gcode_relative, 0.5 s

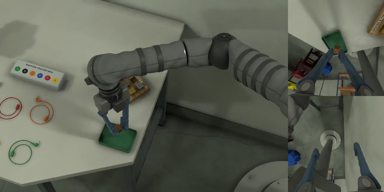R 327 94 336, 0 0 -100, 78 -63 0, 124. L 381 626 66, -31 1 -95, 22 -97 -8, 19. Camera -213 806 1433, 43 -19 -88, -41 -91 0

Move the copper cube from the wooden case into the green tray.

T2 G91 G1 X-3.1 Y2.9 Z-5.2 A0.0 B0.0 C0.0 S15.2
